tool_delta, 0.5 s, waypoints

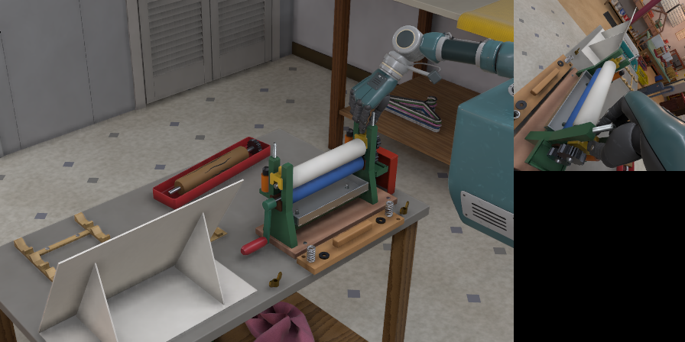R 255 901 1713, -15 98 16, -76 -1 -65, 3, tips 15 33 125, 16 56 126, 6 44 69, -10 41 61, -22 41 55. Base. Camera 1116, 0 51 86, 100 1 0

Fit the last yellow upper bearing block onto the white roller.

R488508434500501500508t500496500i499509500m500500503r500500503l500499503 B500500500
